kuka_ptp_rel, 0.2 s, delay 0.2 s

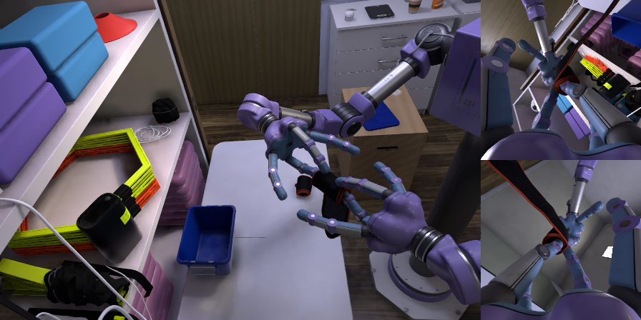R joints 56 10 69 134 -122 -16, 704 -84 563, -1 99 -14, -5 14 99, 3, tips 0 -8 182, 116 0 177, 3 15 182, -115 0 177. L joints 55 0 72 122 -116 -18, 704 -6 565, 1 -99 -14, 6 14 -99, 3, tips 0 9 182, 115 0 177, 2 -14 184, -116 0 177. Camera 1078 303 1140, -30 -66 -69, -83 54 -15

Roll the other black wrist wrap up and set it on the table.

R: PTP_REL {A1 1.09, A2 -0.26, A3 -1.40, A4 -0.90, A5 -1.29, A6 20.05}
R: GRIP(0.0)
L: PTP_REL {A1 0.96, A2 -0.10, A3 -1.18, A4 -0.98, A5 -1.02, A6 20.42}
L: GRIP(0.0)
